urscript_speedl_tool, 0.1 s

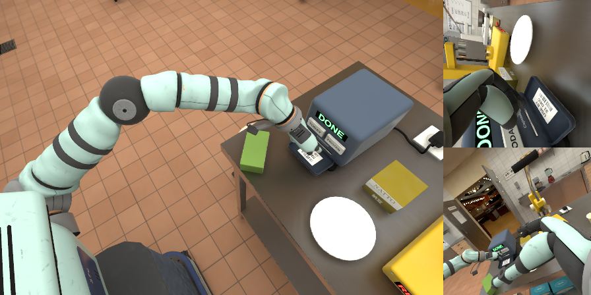R 55 324 -99, -17 20 97, 99 0 17, 81, tips 13 -10 103, 18 89 104, 3 90 105. L 183 572 321, 41 87 29, -57 0 82, 0, tips 18 -37 68, 14 -40 105, 5 -37 63. Camera 647, -7 86 50, 100 8 0

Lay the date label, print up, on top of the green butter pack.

speedl(in_tool([0.000, 0.000, 0.000, 0.00, 0.00, 0.00]), a=5) # right
rq_move(0) # right
set_thumb([0.000, 0.000, 0.000]) # right
set_index([0.000, 0.000, 0.000]) # right
set_middle([0.000, 0.000, 0.000]) # right
speedl(in_tool([0.000, 0.000, 0.000, 0.00, 0.00, 0.00]), a=5) # left
rq_move(255) # left
set_thumb([-0.005, 0.031, 0.116]) # left
set_index([-0.009, -0.105, 0.018]) # left
set_middle([0.000, 0.000, 0.000]) # left
